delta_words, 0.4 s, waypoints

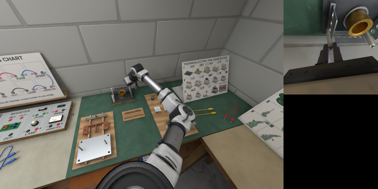R -98 516 661, -32 84 44, -81 0 -59, 15. Base. Camera 594, 0 69 72, 100 0 0

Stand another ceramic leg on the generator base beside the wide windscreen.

R down 2 open 15
